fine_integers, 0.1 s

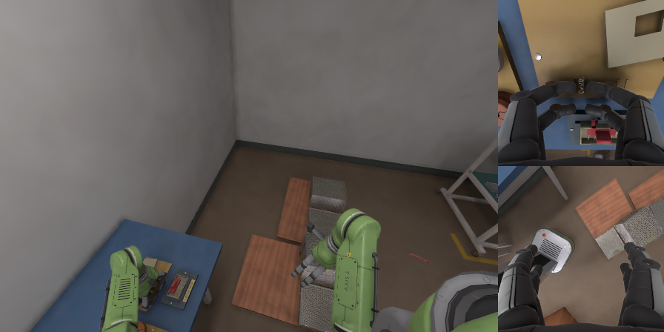R 367 -277 1012, 14 17 -97, 52 -85 -7, 126, tips 18 -74 147, 18 74 147, -18 74 147, -18 -74 147. L 452 287 809, -2 -5 -100, 90 -44 0, 13, tips 18 14 130, 18 -15 130, -18 -14 130, -18 14 130. Base. Camera 115 -16 1687, 74 -14 -65, -19 -98 0
36662,-27697,101244,-28941,-7940,-2807,12610,1842,-7383,14668,1842,7364,14674,-1842,7364,14674,-1842,-7364,14674,45163,28659,80889,26436,16456,-710,1298,1845,1442,13045,1842,-1456,13036,-1842,-1424,13013,-1842,1397,13014,0,0,0

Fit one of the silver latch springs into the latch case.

36675,-27702,101235,-28937,-7942,-2823,12610,1842,-7381,14668,1842,7362,14674,-1842,7362,14674,-1842,-7362,14674,45164,28642,80894,26442,16451,-706,288,1845,842,13045,1842,-956,13036,-1842,-1024,13013,-1842,997,13014,2,-4,0
